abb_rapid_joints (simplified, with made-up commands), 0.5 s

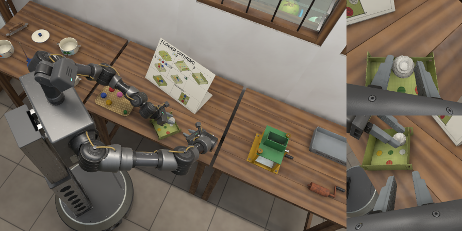R joints 71 30 -106 52 -39 46 -151, 604 -210 117, -6 74 -67, 100 8 0, 28. L joints 46 5 -82 76 -13 -57 -100, 588 -67 69, 64 -23 -73, -34 -94 0, 37. Torso joints 873. Base. Camera 24 -808 1768, 30 39 -87, 84 -53 5
T_ROB_R: MoveAbsJ [71.5,30.3,-105.7,52.0,-39.0,46.4,-150.7], v10, fine, tool0;
T_ROB_R: g_MoveTo 28.2;
T_ROB_L: MoveAbsJ [46.0,4.8,-82.4,75.6,-13.2,-57.4,-99.7], v10, fine, tool0;
T_ROB_L: g_MoveTo 37.1;
Set_torso [872.9];
Set_base [0.0,0.0,0.0];

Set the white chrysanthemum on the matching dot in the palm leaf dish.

T_ROB_L: MoveAbsJ [45.1,2.7,-87.9,67.3,-7.1,-51.1,-100.4], v100, fine, tool0;
T_ROB_L: g_MoveTo 36.3;
Set_base [-0.1,0.0,0.0];
